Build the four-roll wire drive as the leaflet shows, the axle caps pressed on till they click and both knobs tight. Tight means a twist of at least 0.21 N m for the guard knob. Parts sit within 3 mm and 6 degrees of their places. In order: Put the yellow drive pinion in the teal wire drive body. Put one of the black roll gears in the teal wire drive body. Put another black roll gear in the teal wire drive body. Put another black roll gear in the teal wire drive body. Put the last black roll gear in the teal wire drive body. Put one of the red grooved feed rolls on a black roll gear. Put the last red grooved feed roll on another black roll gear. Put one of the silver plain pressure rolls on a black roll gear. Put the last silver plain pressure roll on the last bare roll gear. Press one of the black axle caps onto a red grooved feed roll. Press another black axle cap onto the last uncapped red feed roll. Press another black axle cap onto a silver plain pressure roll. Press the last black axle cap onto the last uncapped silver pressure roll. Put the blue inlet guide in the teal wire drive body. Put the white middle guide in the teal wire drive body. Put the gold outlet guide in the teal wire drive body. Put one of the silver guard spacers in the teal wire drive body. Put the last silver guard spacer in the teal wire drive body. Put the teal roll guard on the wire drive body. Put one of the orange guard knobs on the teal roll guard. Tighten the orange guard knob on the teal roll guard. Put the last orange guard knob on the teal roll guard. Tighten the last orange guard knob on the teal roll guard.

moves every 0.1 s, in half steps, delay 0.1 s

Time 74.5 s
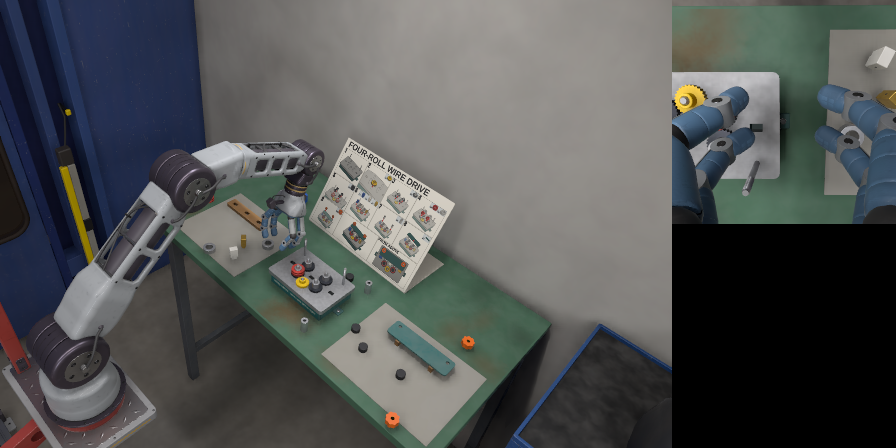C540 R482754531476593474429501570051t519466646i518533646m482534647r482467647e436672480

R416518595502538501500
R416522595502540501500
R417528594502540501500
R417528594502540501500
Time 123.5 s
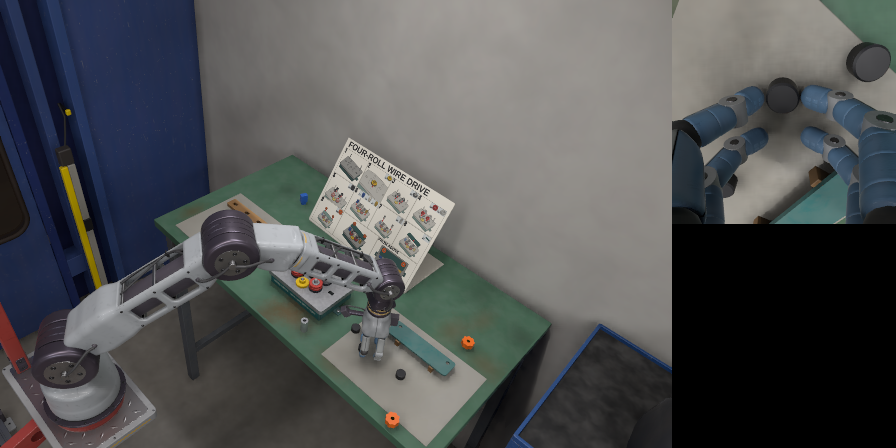C540 R549783462500600500511500599029t519477646i518522647m482523646r482477646e465681442

Rr500499500
Rt500502500i500498500m500498500r500502500
Rt500505500i500495500m500495500r500505500
Rt500505500
Rt500505500i500495500m500495500r500505500
Rt500505500i500495500m500495500r500506500
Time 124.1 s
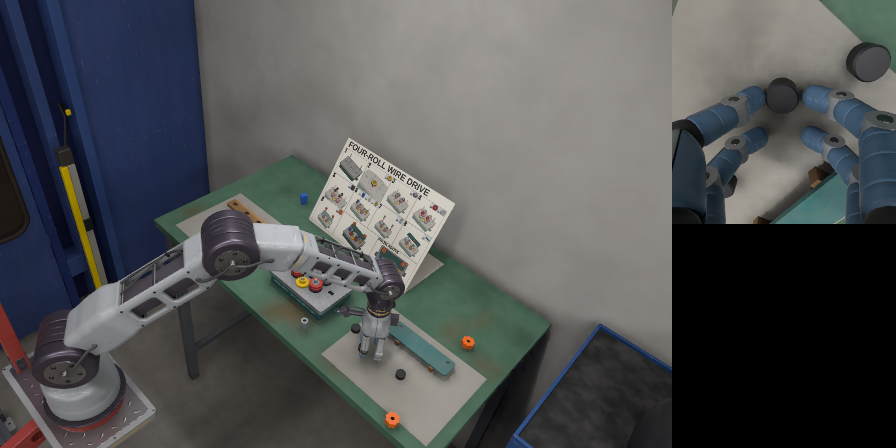C540 R549783462500600500511500599025t519480647i518521647m482521646r482480647e465681442

Rt500505500i500495500m500495500
Rt500500499i500500499m500495500r500506500
Rt500500499i500500499m500495500r500506500
Rm500495500
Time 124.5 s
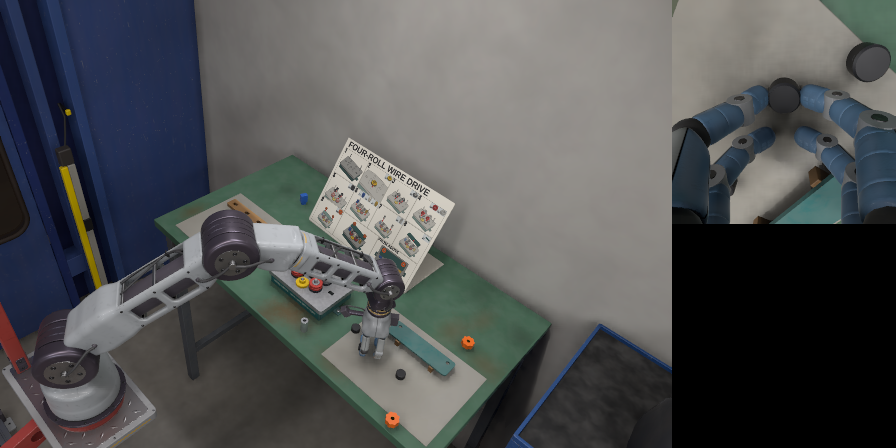C540 R549783462500600500511500599022t519482647i518520647m482515646r482485647e465681442

Rt500504499i500495499m500497499r500504498
Rt500510497i500486496m500491496r500510495
Rt500515495i500479492m500484492r500517491
Rt500515494i500477491m500483492r500516492
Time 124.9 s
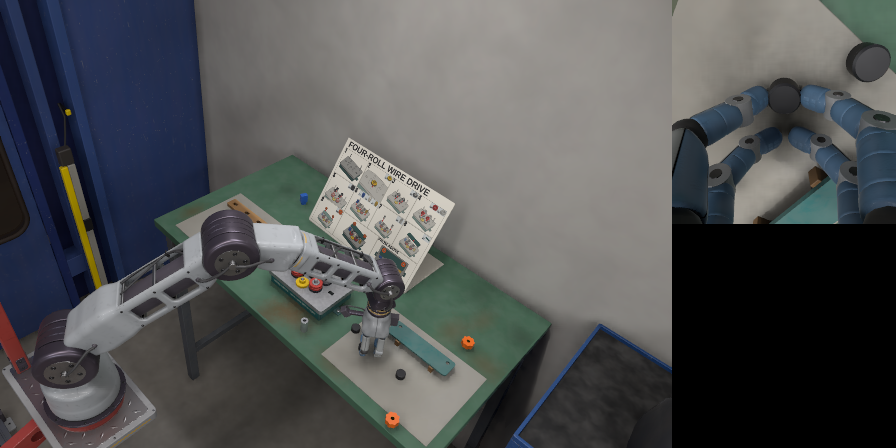C540 R549783462500600500511500599021t519483646i518519647m482510645r482492645e465681442

Rt500516494r500514493
Ri500477491m500486493
hold
hold
R497484505
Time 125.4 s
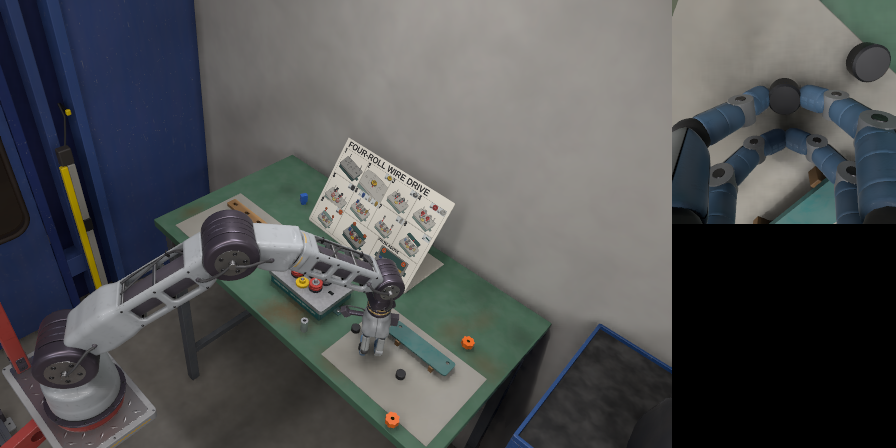C540 R549783462500600500511500599019t519484647i518518646m482506644r482495643e465681442

R490466512500502500500
R469456537500506500500
R448458561500508500500
R431456579500512500500
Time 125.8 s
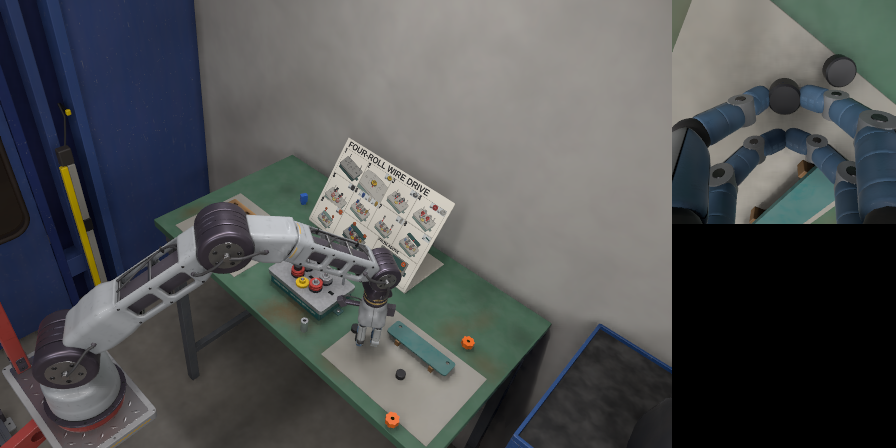C540 R545776467500600500514500599019t519484647i518518646m482506644r482495643e462678444

R424456586500516500500
R422456590500518500500
R425456589500518500500
R429460583501516503500
